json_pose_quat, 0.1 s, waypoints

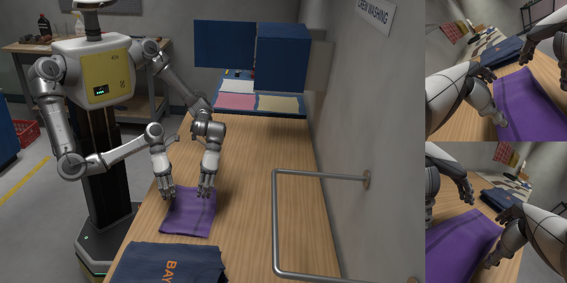R 573 -31 915, 21 8 -97, 79 -60 12, 99, tips 9 -6 134, 25 109 135, 7 108 135, -11 109 132. L 654 62 919, -6 -21 -98, -70 71 -11, 99, tips 9 7 134, 25 -109 135, 7 -108 135, -11 -109 132. Base. Camera 1426 -654 1749, -61 61 -51, 70 71 1
{"right": {"position": [0.573, -0.031, 0.915], "rotation": [0.010, 0.887, 0.447, 0.112], "gripper": 0.099, "thumb": [0.009, -0.006, 0.134], "index": [0.025, 0.109, 0.135], "middle": [0.007, 0.108, 0.135], "ring": [-0.011, 0.109, 0.132]}, "left": {"position": [0.654, 0.062, 0.919], "rotation": [0.067, 0.372, -0.921, 0.088], "gripper": 0.099, "thumb": [0.009, 0.007, 0.134], "index": [0.025, -0.109, 0.135], "middle": [0.007, -0.108, 0.135], "ring": [-0.011, -0.109, 0.132]}, "base": [0.000, 0.000, 0.000]}

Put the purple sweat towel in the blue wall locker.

{"right": {"position": [0.575, -0.021, 0.858], "rotation": [-0.017, 0.923, 0.372, 0.096], "gripper": 0.098}, "left": {"position": [0.669, 0.060, 0.858], "rotation": [0.085, 0.320, -0.942, 0.049], "gripper": 0.098, "index": [0.025, -0.108, 0.135], "ring": [-0.011, -0.108, 0.132]}}
